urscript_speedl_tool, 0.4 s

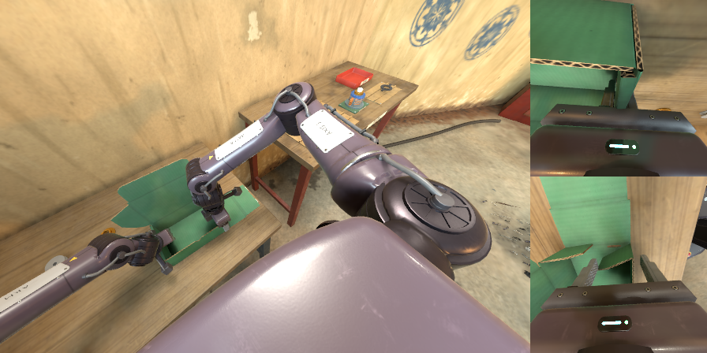R -171 644 281, -4 100 6, 61 7 -79, 78. L -392 684 212, -29 88 39, -80 0 -61, 12. Base. Head -38 53. Camera 708, 0 80 60, 100 0 0

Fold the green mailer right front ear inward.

speedl(in_tool([-0.001, -0.027, -0.004, 0.00, 0.00, 0.00]), a=5) # right
rq_move(75) # right
speedl(in_tool([0.001, 0.000, 0.001, 0.00, 0.00, 0.00]), a=5) # left
rq_move(227) # left
set_base([0.000, 0.000, 0.000])
set_head([0.00, 0.00])
